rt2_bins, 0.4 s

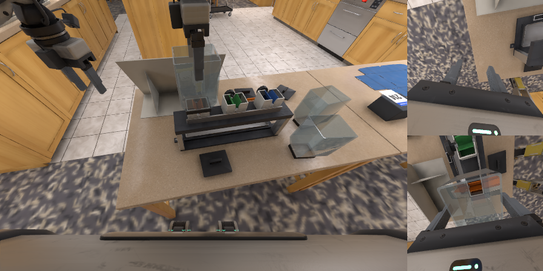R 471 22 1117, 0 0 -100, -98 -18 0, 110. L 459 329 1051, 0 0 -100, -22 -98 0, 56. Base. Head 0 54. Camera 113 0 1292, 58 0 -81, 0 -100 0

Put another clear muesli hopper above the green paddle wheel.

0 128 128 138 128 128 128 1 128 128 128 128 128 128 124 128 128 128 128 128
